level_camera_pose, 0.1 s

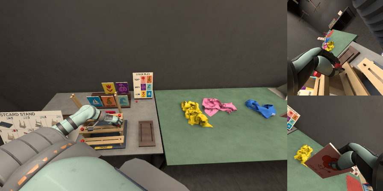R 505 166 166, 4 99 16, 23 -17 96, 3, tips 13 31 105, 21 46 106, 6 47 106. L -167 584 311, 24 97 4, -97 24 -5, 10, tips 13 -26 104, 20 -49 105, 5 -50 105. Base. Head 28 44. Camera 746, 0 70 71, 100 0 0
R626542291504599516523483596003t500500500i500500500m500500500 L458646328524597504403524495010t500500500i500500500m500500500 B500500500 E500500

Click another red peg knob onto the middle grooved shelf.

R626542291504599516522483596000t500504499i499498499m500498499 L459646327518598509402518495000t501491498i499504499m500503499
